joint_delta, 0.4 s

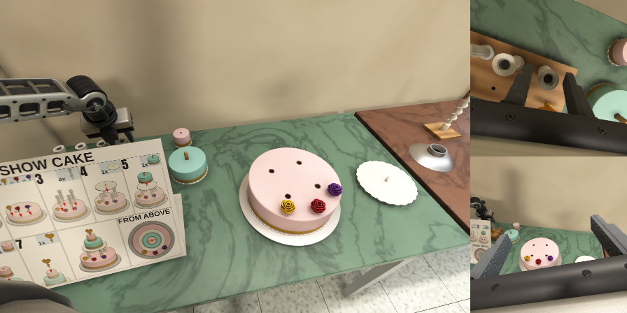R joints 5 57 75 135 -59 87 -7, 259 -308 556, 76 63 -16, 65 -73 22, 110. L joints 84 74 -105 88 -112 56 61, 476 497 135, 30 22 -93, 59 -81 0, 42. Torso joints 459. Base. Head 18 46. Camera 116 25 573, 66 21 -72, 31 -95 0

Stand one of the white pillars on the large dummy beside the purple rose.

L483492496491493480509475 B500500500 E500500
